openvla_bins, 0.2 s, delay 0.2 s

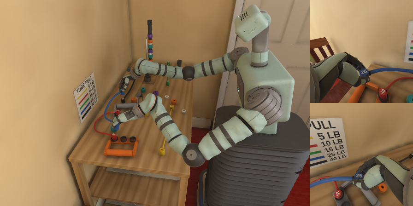R -197 -80 1267, -41 91 5, -53 -28 80, 17, tips 14 22 104, 19 51 105, 4 53 105. L -179 97 994, -55 50 67, 68 -21 71, 18, tips 12 -23 104, 17 -54 105, 4 -54 105. Base. Camera 773, -1 -84 -55

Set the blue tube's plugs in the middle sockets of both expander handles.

128 128 130 127 128 128 8 128 128 128 128 128 128 128 128 128 128 127 129 127 128 128 10 128 128 128 128 128 128 128 128 128 128 128 128
